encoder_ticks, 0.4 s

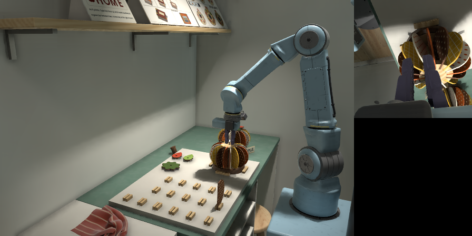R joints 42 6 36 130 -19 52 -106, 388 -45 173, 1 -1 -100, 100 1 1, 13. Torso joints 454. Base. Camera 47 1084 581, 45 -86 -26, -89 -46 0
2522,2115,2462,3527,1827,2644,845,13,454,0,0,2048

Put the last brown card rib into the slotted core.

2378,2091,2542,3559,1844,2641,1066,13,454,0,0,2048
